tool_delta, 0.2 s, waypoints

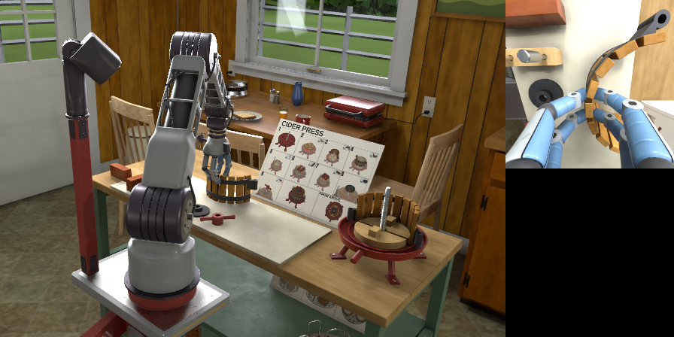R -96 662 1621, 0 100 0, 64 0 77, 1, tips 18 -8 146, 18 10 146, -18 11 147, -18 -9 146. Base. Camera 759, 2 36 93, 100 -4 0

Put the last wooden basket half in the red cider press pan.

R486499471501501500499t500522487i500469481m500467480r500532480 B500500500
